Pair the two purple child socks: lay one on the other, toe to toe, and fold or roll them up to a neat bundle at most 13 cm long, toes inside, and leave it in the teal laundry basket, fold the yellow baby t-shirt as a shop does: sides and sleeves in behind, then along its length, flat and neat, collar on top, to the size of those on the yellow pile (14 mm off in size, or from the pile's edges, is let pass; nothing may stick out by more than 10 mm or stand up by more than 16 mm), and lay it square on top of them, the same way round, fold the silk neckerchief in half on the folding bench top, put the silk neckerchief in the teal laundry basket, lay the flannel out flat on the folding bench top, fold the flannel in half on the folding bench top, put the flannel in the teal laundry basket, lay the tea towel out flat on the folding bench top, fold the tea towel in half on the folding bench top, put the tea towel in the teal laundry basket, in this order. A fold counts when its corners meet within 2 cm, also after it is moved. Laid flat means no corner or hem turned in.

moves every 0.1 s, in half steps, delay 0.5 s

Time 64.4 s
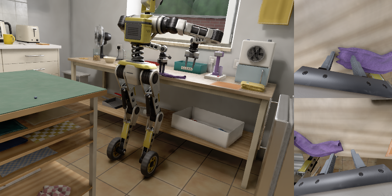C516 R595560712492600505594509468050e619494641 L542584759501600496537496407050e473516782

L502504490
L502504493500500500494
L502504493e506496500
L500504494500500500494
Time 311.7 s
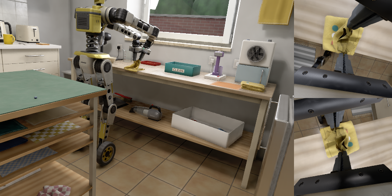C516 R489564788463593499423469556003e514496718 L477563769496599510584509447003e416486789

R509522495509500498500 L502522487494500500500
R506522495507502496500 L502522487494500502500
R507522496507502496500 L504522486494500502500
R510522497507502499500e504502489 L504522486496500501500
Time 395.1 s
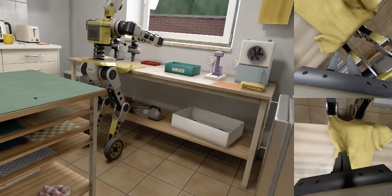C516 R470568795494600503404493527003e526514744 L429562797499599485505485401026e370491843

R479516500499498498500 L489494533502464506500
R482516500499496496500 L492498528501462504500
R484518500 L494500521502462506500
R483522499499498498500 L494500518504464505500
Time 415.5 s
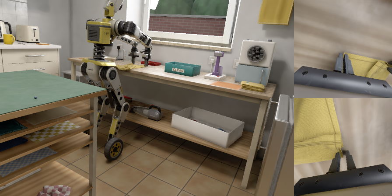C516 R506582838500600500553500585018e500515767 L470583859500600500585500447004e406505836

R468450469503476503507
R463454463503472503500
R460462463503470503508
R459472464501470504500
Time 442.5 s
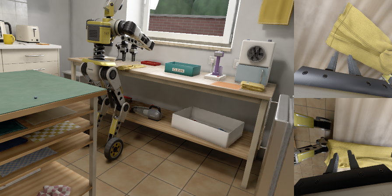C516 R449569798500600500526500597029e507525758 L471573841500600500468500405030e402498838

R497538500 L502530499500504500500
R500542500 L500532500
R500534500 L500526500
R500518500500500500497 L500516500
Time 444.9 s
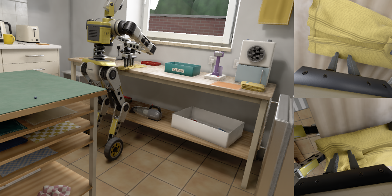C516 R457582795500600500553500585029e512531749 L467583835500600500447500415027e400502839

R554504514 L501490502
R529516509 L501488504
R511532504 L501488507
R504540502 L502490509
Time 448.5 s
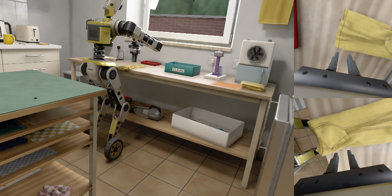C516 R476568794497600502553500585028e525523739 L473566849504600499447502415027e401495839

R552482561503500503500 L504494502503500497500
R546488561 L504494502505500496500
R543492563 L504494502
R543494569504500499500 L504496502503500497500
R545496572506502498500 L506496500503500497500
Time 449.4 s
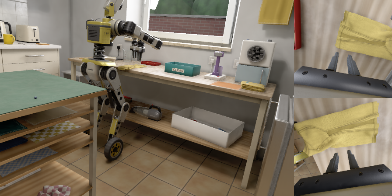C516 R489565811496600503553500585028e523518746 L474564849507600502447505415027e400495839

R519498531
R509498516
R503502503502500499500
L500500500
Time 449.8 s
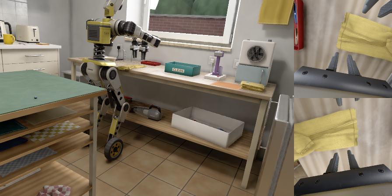C516 R499564826499600507553494584028e518514753 L475564849508600504447508416027e400493839

hold
R501502502 L501502502
R504518507494500502500 L508516509498500504500
R506534516488500502503 L516534515494500508503
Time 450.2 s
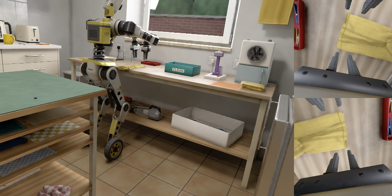C516 R502564832500600510553492584028e517512756 L475563849509600504447508416027e400493839

R508546519487500503500 L519546516492500509500
R507548518490500501500 L517550514492500509500
R505548509494500500500 L512548508498500507500
R504546505497500497500 L507544505
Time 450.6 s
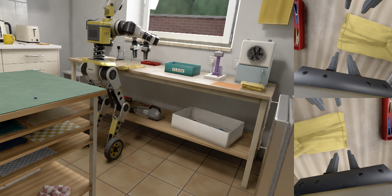C516 R503565832500600509553493584028e516513757 L476565850508600504447507416027e402494839

R503542503 L503542503
R500538503 L501540504501500502500
R500530500499500498500 L501532502
R500522500 L503522500
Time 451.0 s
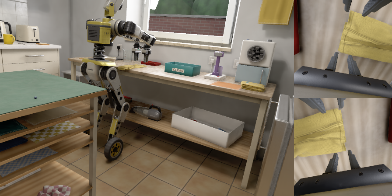C516 R504575836499600501553500585031e507514763 L479575852501600499447500415030e412501834

L500510500
hold
R501508502
hold
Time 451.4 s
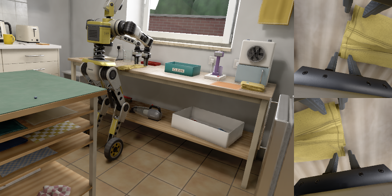C516 R504583836500600500553500585031e503517765 L479583853500600500447500415030e414506831

hold
R500508500500500500494 L500508500500500500493
R499508498500500500489 L499508498500500500490
L499508498
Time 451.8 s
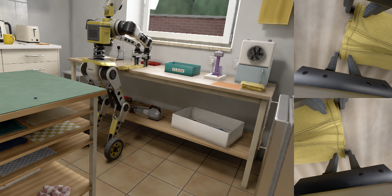C516 R504584836500600500553500585031e502517765 L480584853500600500447500415030e415507831

R500508497502502499493 L499508498500500500493
R499508496 L497508497
R499508496500500500496 L497508497501500502496
hold
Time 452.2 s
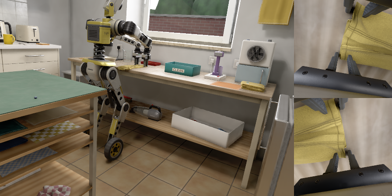C516 R504584836500600500553501585021e502517765 L479584853500600500446500416020e415507831

R500508497500500500497 L497508497500500500496
R499508496
R499508496500500500495 L497508497
R499508496 L496508495
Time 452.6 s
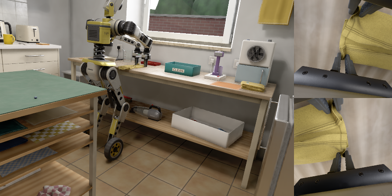C516 R504584835500600500553500585011e503518764 L479584852500600500446500416010e414507831

R499508496 L496508495
hold
hold
hold
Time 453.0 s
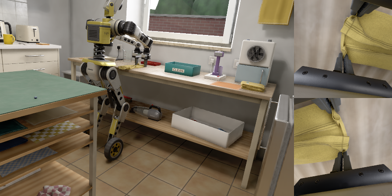C516 R503584835500600501553499585003e504518763 L479584852500600500446501416005e413507832

hold
R499496493 L495496494
R497482490 L494482492
R495468491 L494468492
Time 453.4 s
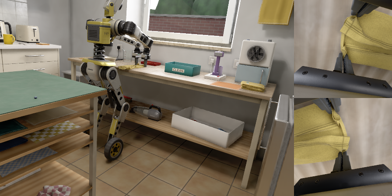C516 R503584835500600501553499585003e505518763 L479584852501600500446501416005e413506832

R495460491 L495460491e486470512
R496466493 L495466491
R498476494 L495476494
R497488497 L496488498
hold
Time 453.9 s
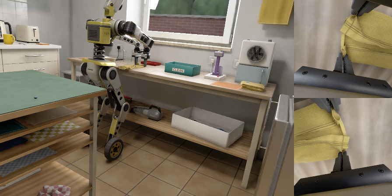C516 R503580833500600501553499585003e507518761 L478580850500600500446500416005e411504833

hold
hold
R495486494 L495486491
R490470485 L490470482
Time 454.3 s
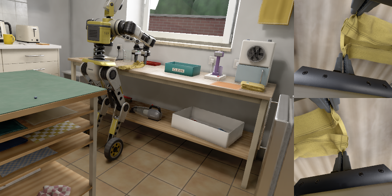C516 R502575832500600501553499585003e510516760 L477574849500600500447500416005e409500835

R485456476e528484487 L485456473
R481454469 L480452467
R477454464 L477454464
R475458461 L476460460
R474466457e513498491 L472466455500500500500e474468509
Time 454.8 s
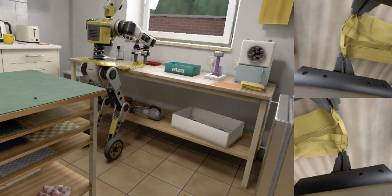C516 R501573831500600501553499585003e512515759 L476572848500600500446500416005e407498836

R471472451502500499500e523500475 L470472452502500499500
R466478445505500496500e527502470 L466476448506500498500
R465480443506500498500 L464480442507500496500
R464484442507500496500 L465482440506500495500
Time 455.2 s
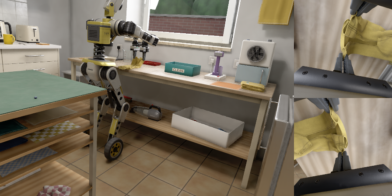C516 R497563824500600501553499585003e518513754 L472563841500600500446501416005e400492839

R464490442507500496500 L464490442506500495500
R464500442506500495500 L465500443507500496500e486486502
R465508443508500494500 L465508443509500495500
R466516445509500495500 L466516445509500495500
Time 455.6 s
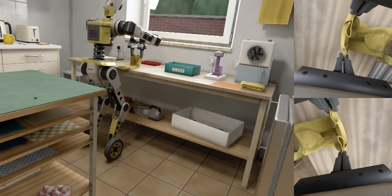C516 R490557813502600503553496585003e523513748 L465557830502600504446504416005e394487841

R468524446509500495500 L466524445509500495500
R469528451509500495500 L469528448509500495500
R471530454508500494500 L471530451507500496500
R474530457506500495500 L474530457507500496500
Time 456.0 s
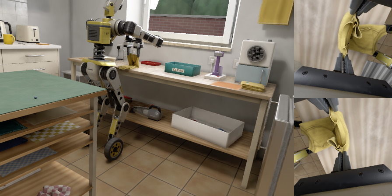C516 R482556801506599509553489584003e526516742 L457555817506599510447511416005e390484841

R476532460507500496500 L476534460506500495500
R479536463506500498500 L479536463505500496500
R480538467505500496500 L482538466503500497500e529524494
R483538470505500496500 L484538472504500499500
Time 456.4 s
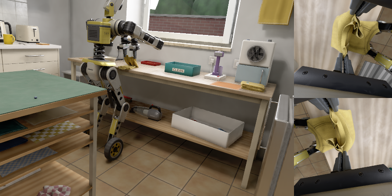C516 R475561790510598516552481583003e527521738 L450560806510598516448519417005e392487841

R484536475 L485536476506500498500
R489534481503500497500 L486534480505500496500
R491532484506500498500 L489532483505500496500
R491526487506500498500 L492526488
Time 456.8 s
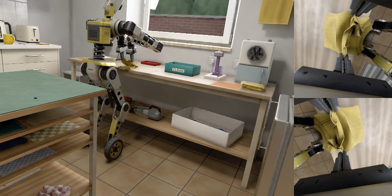C516 R470568781513597521552475582003e525526735 L445568797513597521448525418005e397492840

R494520490503500497500 L495520491504500499500
R497510497
L499504498
hold
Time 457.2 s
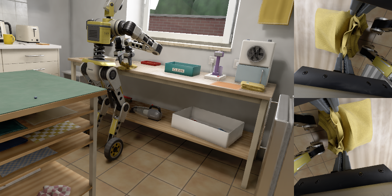C516 R467577776515596525551471581003e524531732 L442576792516596525449529419005e402499838

R500500500
hold
hold
hold
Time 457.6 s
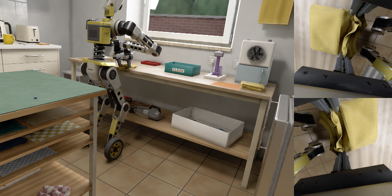C516 R466579775516595526551469581003e523532732 L441579791516595526449531420005e403501837

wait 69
R499502498 L499500498
R496504495 L496502495
R495504494 L495504494
R495504494500500500510 L495504494500500500503
R496502495500500500505 L496502495
R496502495 L496502495498500501509
R496502495498500501504 L498502494
R498500494497500503515 L498502494496500501505
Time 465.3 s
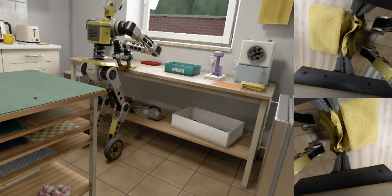C516 R466580774516595526551469581003e523533732 L441579790516595526449531420005e404502837

R499500496497500503500 L499500496496500501500
R497500497497500503500 L497500497497500503500
R497500497496500501500 L497498497497500503500
R497498497494500502500 L497498497494500502500
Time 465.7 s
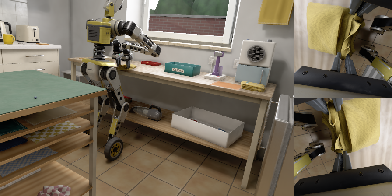C516 R465580773516595525551470581020e522534732 L440580789516595526449530419020e404503837

R496496493494500505500e503492503 L495496494493500504500
R494496490491500508500 L494496490490500506500
R492494488487500509500 L494494487487500509500
R494490490484500509500 L494490490485500510500
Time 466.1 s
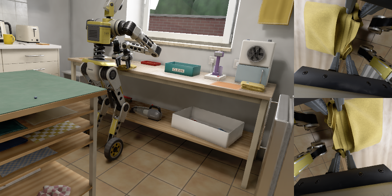C516 R464580772515596523551473582020e523534731 L439580788514596523449527419020e403503837

R496482493482500510500 L495482494483500511500
R499474498481500511500 L499474498483500511500
R501468502483500511500 L501468502484500509500
R502466506488500508503e510474515 L504466505485500507503
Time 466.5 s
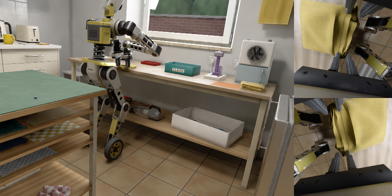C516 R463579770510598516552481583020e523532732 L438579786510598516448519417020e401502838

R510466515493500504500e510468518 L510466515
R519468531498500501506 L519468531498500501506
R529472546 L526472546
R532474554 L532474554e484472503
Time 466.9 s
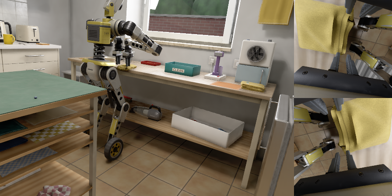C516 R463574769502600503553497585020e524530733 L438574786502600504447504415020e397498840

R530480548 L531480549
R523486536 L524486537
R511492519 L511494519
R504496507500500500503 L502498506
